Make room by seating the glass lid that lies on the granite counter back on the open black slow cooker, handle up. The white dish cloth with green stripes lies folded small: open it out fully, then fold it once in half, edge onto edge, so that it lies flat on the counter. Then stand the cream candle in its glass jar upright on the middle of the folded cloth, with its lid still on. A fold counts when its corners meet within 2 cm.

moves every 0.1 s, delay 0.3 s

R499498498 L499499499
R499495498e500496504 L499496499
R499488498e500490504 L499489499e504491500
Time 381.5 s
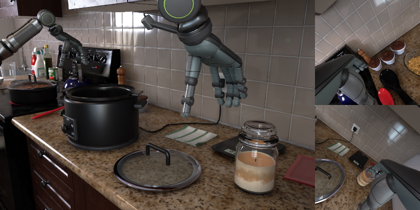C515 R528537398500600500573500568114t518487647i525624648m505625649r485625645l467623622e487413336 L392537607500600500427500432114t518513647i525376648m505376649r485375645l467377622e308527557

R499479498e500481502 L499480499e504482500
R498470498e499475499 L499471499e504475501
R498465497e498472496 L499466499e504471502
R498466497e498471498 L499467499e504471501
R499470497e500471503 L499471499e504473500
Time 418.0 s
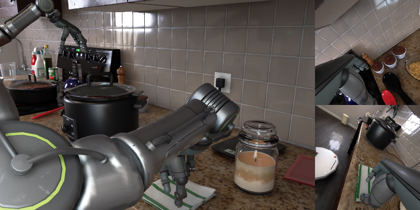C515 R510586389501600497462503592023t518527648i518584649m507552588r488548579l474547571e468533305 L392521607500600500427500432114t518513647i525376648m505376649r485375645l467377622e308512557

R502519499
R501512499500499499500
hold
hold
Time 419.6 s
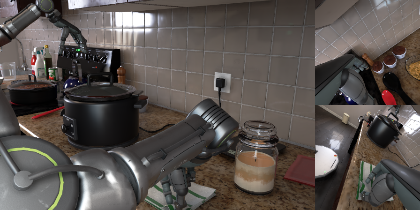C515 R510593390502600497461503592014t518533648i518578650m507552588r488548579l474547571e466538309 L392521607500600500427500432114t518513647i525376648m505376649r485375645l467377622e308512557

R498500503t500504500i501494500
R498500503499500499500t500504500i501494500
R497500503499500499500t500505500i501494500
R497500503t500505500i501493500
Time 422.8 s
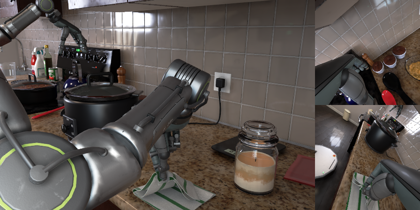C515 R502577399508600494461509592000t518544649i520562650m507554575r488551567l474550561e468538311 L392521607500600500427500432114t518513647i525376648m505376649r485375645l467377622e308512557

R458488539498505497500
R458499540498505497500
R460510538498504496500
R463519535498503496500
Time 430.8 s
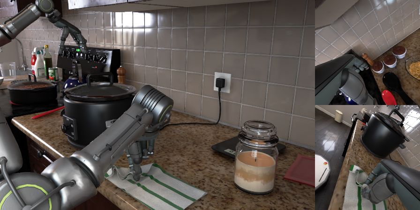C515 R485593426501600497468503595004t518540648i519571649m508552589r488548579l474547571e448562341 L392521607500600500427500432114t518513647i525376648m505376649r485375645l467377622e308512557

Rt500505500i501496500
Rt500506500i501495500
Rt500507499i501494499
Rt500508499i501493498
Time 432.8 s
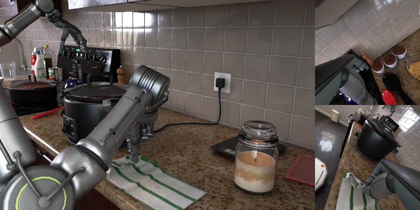C515 R484582430501600497471503596000t517546649i519564650m508552576r489549568l474549562e452561344 L392521607500600500427500432114t518513647i525376648m505376649r485375645l467377622e308512557

R498482510501503500500
R497478523503508500500
R496481535504512501500
R495500539505513501500
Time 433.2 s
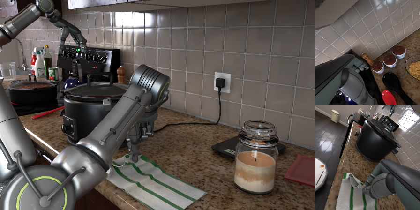C515 R484581430501600498471502596000t517546649i519564650m508553575r488551567l474549561e452561345 L392521607500600500427500432114t518513647i525376648m505376649r485375645l467377622e308512557

R495520537504512501500
R496534527503510500500
R497537518503507500500
R498533510
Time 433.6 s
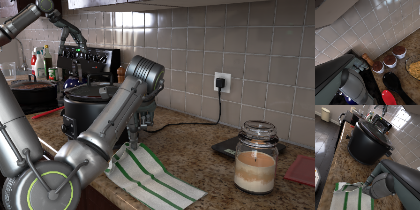C515 R483576440500600501481499598000t517546649i519564650m508553575r488551567l474550561e451563353 L392521607500600500427500432114t518513647i525376648m505376649r485375645l467377622e308512557

R499527505
R499517502501501499500
hold
hold
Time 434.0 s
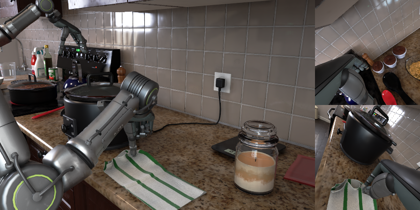C515 R482587448499600504490496599000t517546649i519564650m508553575r488551567l474550561e440567360 L392521607500600500427500432114t518513647i525376648m505376649r485375645l467377622e308512557

hold
R500500498
hold
hold
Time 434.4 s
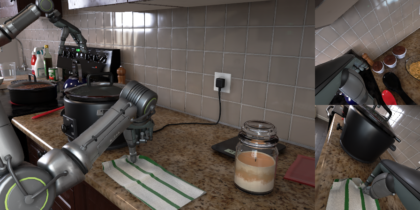C515 R482591449500600505491495599000t517546649i519564650m508553575r488551567l474550561e437568361 L392521607500600500427500432114t518513647i525376648m505376649r485375645l467377622e308512557

R500500499i502487495
R500500500501500500500t501507497i501494498m500500502r500499502l501499502
R500501501502500500500t501492499i500509500m500500505r500497507l500499504
R500502502503500501500t501481499i499519500m500497509r500498506l501497507
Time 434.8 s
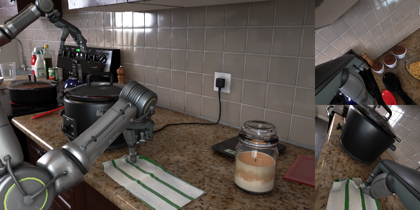C515 R482592449500600505491495599000t517546649i519564650m508553575r488551567l474550561e437568360 L392521607500600500427500432114t518513647i525376648m505376649r485375645l467377622e308512557

R499502505503500501500t500480499i498521500m500499510r500498508l501498507
R499502510503500500500t500487500i499514499
R498500516i499505499m500501504l500500502
R498499520502500500500r500500502l500500502
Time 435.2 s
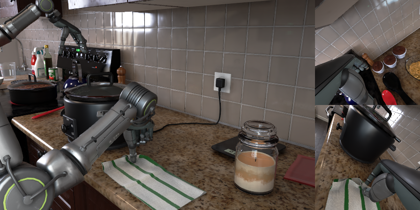C515 R482592449500600506491494599005t518539648i519571650m508552580r488549572l474548565e437568360 L392521607500600500427500432114t518513647i525376648m505376649r485375645l467377622e308512557

R498498523502500500500
R498498524
R498498524
R498496521501500500500
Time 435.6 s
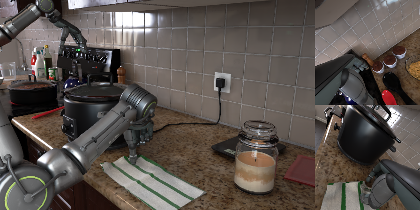C515 R481593454499600509491491599025t518526648i518585649m508552588r488548578l475546570e436568364 L392521607500600500427500432114t518513647i525376648m505376649r485375645l467377622e308512557

R500488512
R502480498500501500500
R509475477499502500500
R516476459498502500500
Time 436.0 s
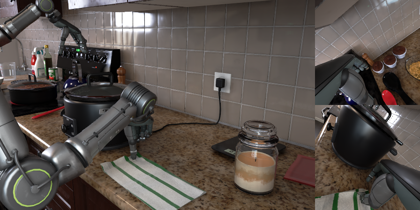C515 R481592462499599510491490599025t518526648i518585649m508552588r488548578l475546571e435568372 L392521607500600500427500432114t518513647i525376648m505376649r485375645l467377622e308512557

R521482444498503500500
R524489437497503500500
R525495434497503500500
R526497434496503500500
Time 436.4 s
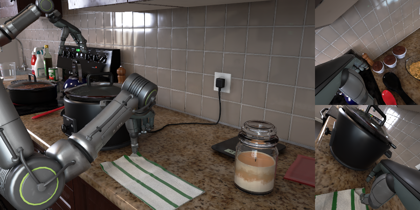C515 R483585458500600509493491599025t518526648i518585649m508552588r488548578l475546571e440567368 L392522607500600500427500432114t518513647i525376648m505376649r485375645l467377622e308512557

R526498433496503500500
R526498434496504500500
R525498433496504500500
R525499434496504500500
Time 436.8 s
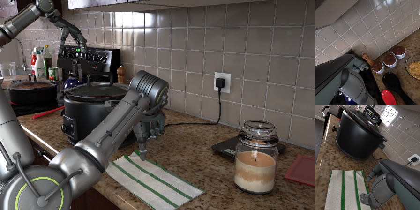C515 R491583438500600506496494600025t518526648i518585649m508552588r488548578l475546571e450562346 L392521607500600500427500432114t518513647i525376648m505376649r485375645l467377622e308512557

R524500436497503500500
R523502441497503500500
R518505452
R514508464498502500500
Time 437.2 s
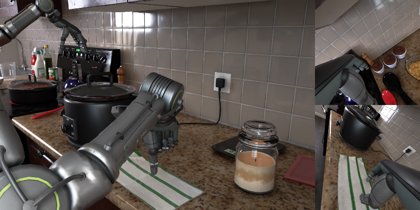C515 R500582417500600502500498600025t518526648i518585649m508552588r488548578l475546571e458551322 L392521607500600500427500432114t518513647i525376648m505376649r485375645l467377622e308512557

R508507478
hold
hold
R499500499
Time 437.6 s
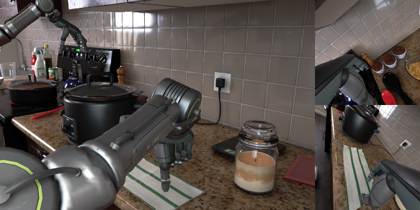C515 R506584400500600499503501600025t518526648i518585649m508552588r488548578l475546571e461539306 L392521607500600500427500432114t518513647i525376648m505376649r485375645l467377622e308512557

hold
hold
hold
hold
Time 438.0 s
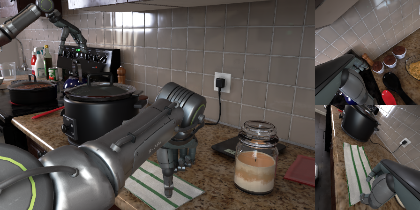C515 R508585397500600499504501600025t518526648i518585649m508552588r488548578l475546571e461538304 L392521607500600500427500432114t518513647i525376648m505376649r485375645l467377622e308512557

R498499500
hold
hold
hold
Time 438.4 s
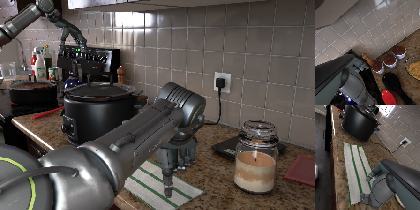C515 R507585397500600498504502600025t518526648i518585649m508552588r488548578l475546571e461538304 L392521607500600500427500432114t518513647i525376648m505376649r485375645l467377622e308512557

R499505504
R498510510
R497516516501500500500
R497519517
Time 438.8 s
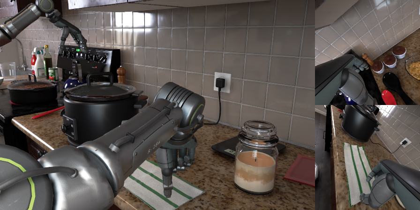C515 R507585397500600498504502600025t518526648i518585649m508552588r488548578l475546571e461538304 L392521607500600500427500432114t518513647i525376648m505376649r485375645l467377622e308512557

R497518513501500500500
R498515508
R499510503
R499505501
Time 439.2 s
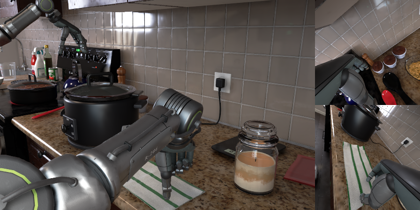C515 R507590402500600499504501600025t518526648i518585649m508552588r488548578l475546571e458543309 L392521607500600500427500432114t518513647i525376648m505376649r485375645l467377622e308512557

R500501506500498500500
R500500512500496500500
R501500517500495500500
R501500518500494500500t500501500
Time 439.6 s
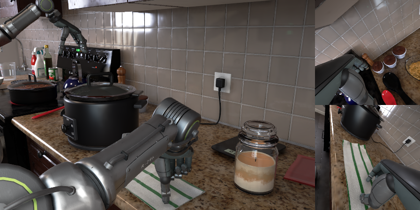C515 R506594404500600500503500600025t518526648i518585649m508552588r488548578l475546571e456547313 L392521607500600500427500432114t518513647i525376648m505376649r485375645l467377622e308512557

R501500513
R500498507i500500501
R499491500
R499483494500501500500
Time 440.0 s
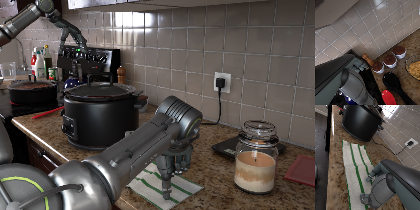C515 R507594408500600499499501600024t518526648i518584649m508552588r488548578l475546571e458549318 L392521607500600500427500432114t518513647i525376648m505376649r485375645l467377622e308512557

R498481482500502500500
R498484471499503500500i500500499
R497490465499504500500
R497493467499504500500
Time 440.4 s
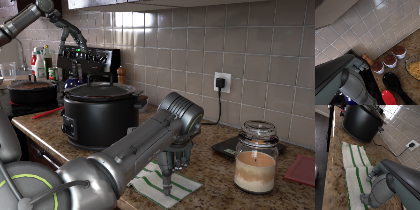C515 R507592410500600499497501600024t518527648i518585650m508552588r488548578l475546571e459549319 L392521607500600500427500432114t518513647i525376648m505376649r485375645l467377622e308512557

R498496477
hold
R499499495
hold
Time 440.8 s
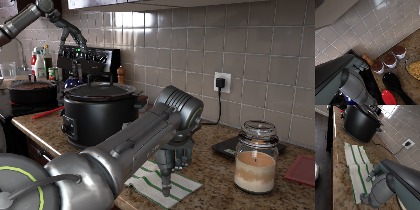C515 R506588401500600498501502600024t518527648i518585649m508552588r488548578l475546571e460542308 L392521607500600500427500432114t518513647i525376648m505376649r485375645l467377622e308512557

hold
hold
hold
hold
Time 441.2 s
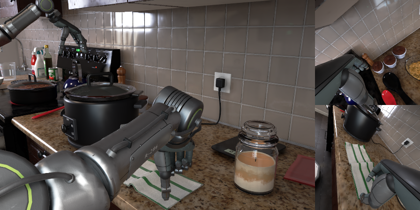C515 R506587398500600498502502600024t518527648i518585649m508552588r488548578l475546571e459540305 L392521607500600500427500432114t518513647i525376648m505376649r485375645l467377622e308512557

hold
R500499499
hold
hold
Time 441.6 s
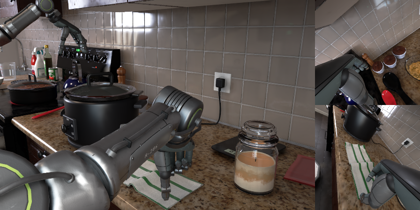C515 R506587398500600498502502600024t518527648i518585649m508552588r488548578l475546571e459539305 L392521607500600500427500432114t518513647i525376648m505376649r485375645l467377622e308512557

R500508498500499500500
R501515497
R501519498500498500500
R500517498
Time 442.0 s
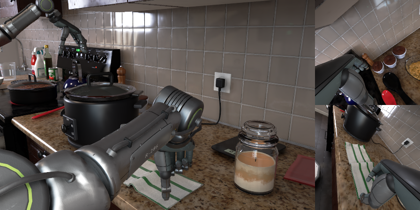C515 R506587398500600498502502600024t518527648i518585649m508552588r488548578l475546571e460539305 L392521607500600500427500432114t518513647i525376648m505376649r485375645l467377622e308512557

R500511499
hold
hold
R499500499
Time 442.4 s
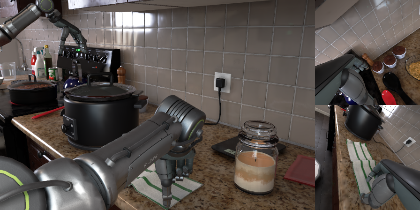C515 R506592397500600498500502600024t518527648i518585649m508552588r488548578l475546571e458542307 L392521607500600500427500432114t518513647i525376648m505376649r485375645l467377622e308512557

hold
hold
R499500501t500503500i500498500
R499500503t500505500i500497500
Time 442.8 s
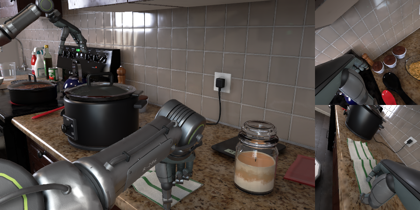C515 R506593397500600498500502600024t518527648i518585649m508552588r488548578l475546571e457543307 L392521607500600500427500432114t518513647i525376648m505376649r485375645l467377622e308512557

R500500504i500497500
R500500504t500504500i500497500
R500500504t500504500i500497501
R499500504499500500500t500504500
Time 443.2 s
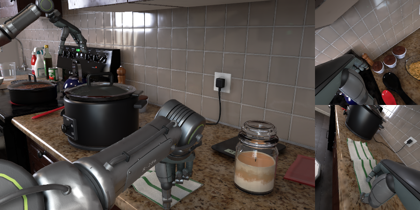C515 R506594397500600498500502600020t518530648i518583649m508552588r488548578l475546571e457543307 L392521607500600500427500432114t518513647i525376648m505376649r485375645l467377622e308512557

R499500503t500504500i500497500
R499500503t500504500i500496500
R499500503t500504500i500496500
R500500504t500504500
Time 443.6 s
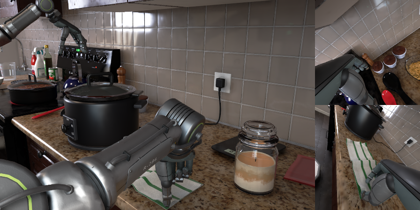C515 R507593399500600498500502600013t518535648i518578649m508552588r488548578l475546571e457544309 L392521607500600500427500432114t518513647i525376648m505376649r485375645l467377622e308512557

R500500504t499504500i500496500
R500500504499500500500t499504500i500496500
R499500503t499504500
R499500503t500504500i500497501
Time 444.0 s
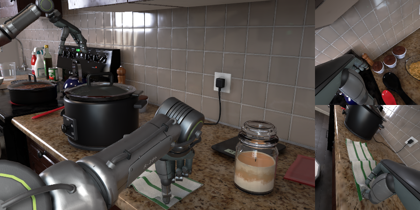C515 R506593400500600497500503600005t519539648i519573649m508552588r488548578l475546571e457545311 L392521607500600500427500432114t518513647i525376648m505376649r485375645l467377622e308512557

Rt500505500i500497501
Rt500505500i500497501
Rt500505500i501495500
Rt500506499i501494499
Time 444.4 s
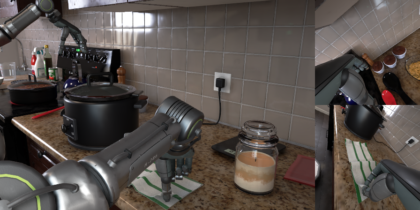C515 R506593402500600497500503600000t518544648i519567649m508552588r488548578l475546571e458546313 L392521607500600500427500432114t518513647i525376648m505376649r485375645l467377622e308512557

Rt500508499i501493498
Rt500506498i500496499
Rt501510497i502491498m500500499r500500499l500500498
Rt501514495i502487496m500500496r500500496l501500497
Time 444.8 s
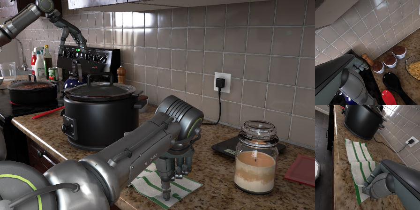C515 R506593402500600497500503600000t518546649i519564650m508552588r488548578l475546571e458546313 L392521607500600500427500432114t518513647i525376648m505376649r485375645l467377622e308512557

Rt501516495i502486495
Rm500500496r500500496l501501497
Rm500500496r500500497l501501497
R501495500499502500500m500500496r500500497l501501497
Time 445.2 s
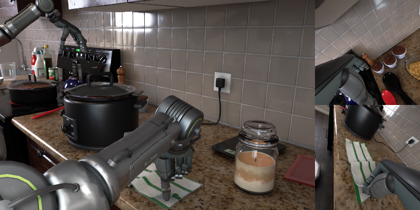C515 R506593402500600497500503600000t518547649i520563650m508552586r488548577l475546569e458546313 L392521607500600500427500432114t518513647i525376648m505376649r485375645l467377622e308512557

R504485502498505500500m500500496r500501497l500500497
R508473507498510499500m500500496r500501497l500500497
R512463512497514499500r500501497
R513462514497515498500m500501497r499501497l500501498
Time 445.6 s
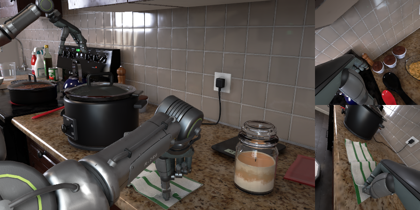C515 R506593402500600496500504600000t518547649i519563650m508552581r489548573l475547566e458546313 L392521607500600500427500432114t518513647i525376648m505376649r485375645l467377622e308512557

R512468513498514498500l500501498
R509478509499510498500m500501498r499501498
R505488505500506499500r500502499l500501499
R502494501r500502499
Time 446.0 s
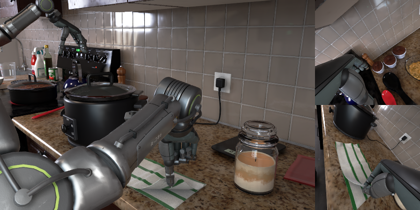C515 R510584405500600493513507599000t518547649i519563650m508553577r489549569l475548562e463544315 L392521607500600500427500432114t518513647i525376648m505376649r485375645l467377622e308512557

R500497500500501500500
hold
hold
R499500499
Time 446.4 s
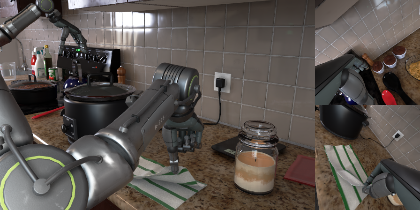C515 R512578408501600492522507597000t518547649i519563650m508553575r488551567l474549561e466543316 L392521607500600500427500432114t518513647i525376648m505376649r485375645l467377622e308512557

R500499500
R503494502499504499500
R507488507498508497500
R513481513496513496500
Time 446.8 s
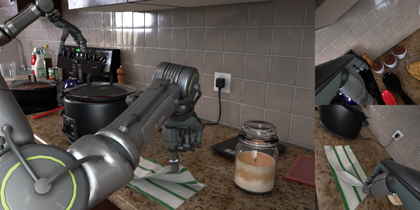C515 R512578408501600492522507597000t518547649i519563650m508553575r488551567l474549561e466543317 L392521607500600500427500432114t518513647i525376648m505376649r485375645l467377622e308512557

R518477518495517494500
R522476523494520493500
R524478525493522492500
R525482526492523492500
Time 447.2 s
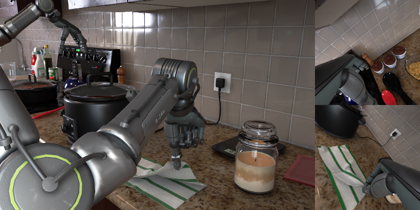C515 R514575410502599490529509595000t518547649i519563650m508553575r488551567l474549561e467544320 L392521607500600500427500432114t518513647i525376648m505376649r485375645l467377622e308512557

R526486526492523492500
R526490526491523493500
R527494526490523493500
R527499527489523494500
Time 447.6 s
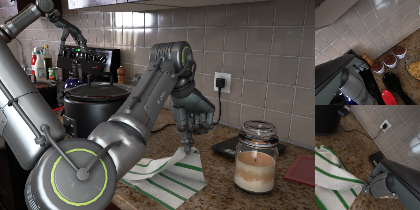C515 R522569417506598482551512585000t518547649i519564650m508553575r488551567l474549561e471548336 L392521607500600500427500432114t518513647i525376648m505376649r485375645l467377622e308512557

R527504527489522494500
R527509527488522495500
R527514526488522496500
R527519525488522497500
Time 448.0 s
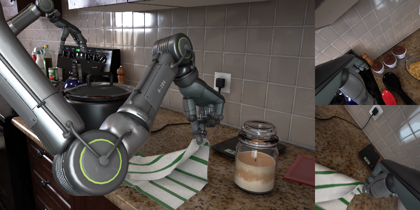C515 R531566425507595471572515568000t518548649i519564650m508553575r488551567l474549561e472552359 L392521607500600500427500432114t518513647i525376648m505376649r485375645l467377622e308512557

R526524524488522499500
R525529522489522500500
R523532520491522501500
R520534516495521502500
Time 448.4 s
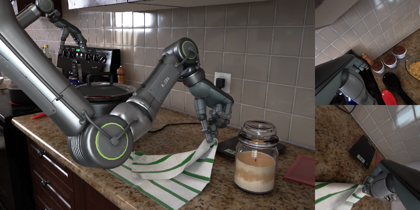C515 R540570433501591458587520545000t518548649i519564650m508553575r488551567l474549561e472550381 L392521607500600500427500432114t518513647i525376648m505376649r485375645l467377622e308512557

R516533512498520503500
R512529508500516502500
R507523504502513502500
R504514501502508501500
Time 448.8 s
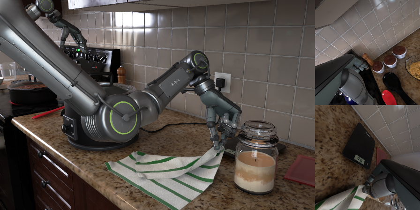C515 R547580440488586450595525520000t518548649i519564650m508553575r488551567l474549561e475543398 L392521607500600500427500432114t518513647i525376648m505376649r485375645l467377622e308511557

hold
hold
R500500499
hold
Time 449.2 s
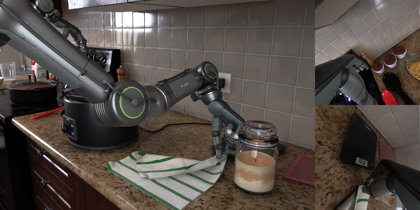C515 R550588443477585453596528504000t518548649i519564650m508553575r488551567l474549561e478537403 L392521607500600500427500432114t518513647i525376648m505376649r485375645l467377622e308511557

hold
R505500495
R509500492
R509500491
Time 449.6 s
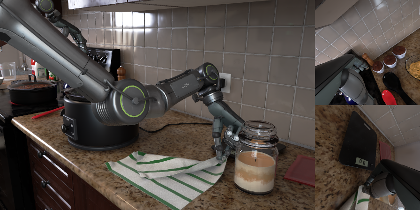C515 R550589443477585454596528503000t518548649i519564650m508553575r488551567l474549561e479537404 L392521607500600500427500432114t518513647i525376648m505376649r485375645l467377622e308511557

hold
hold
hold
hold
